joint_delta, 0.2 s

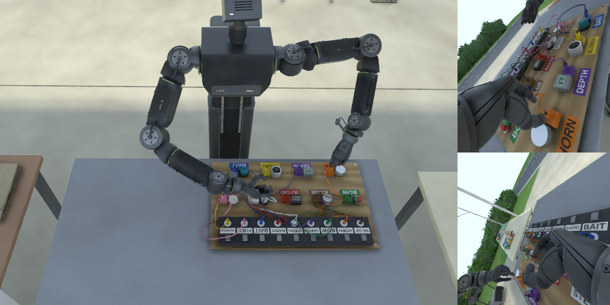R joints 48 25 -74 86 129 -30 30, 454 118 189, -52 85 4, 77 49 -42, 13, tips 14 21 90, 14 57 92, 5 37 62, -8 34 55, -18 33 50. L joints 72 107 -114 116 118 -23 -58, 297 414 97, -3 -5 -100, -81 58 -1, 15, tips 13 -20 104, 13 -59 105, 5 -36 62, -9 -34 55, -18 -33 50. Torso joints 812. Base. Camera 1261 -97 1436, -61 4 -79, 4 100 3

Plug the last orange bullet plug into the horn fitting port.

R500500500499500500500501t500500500i500500500m500500500r500501499l500500499 L459578660574424402668500t500500500i500500500m500500500r500500500l500500500 B500500500
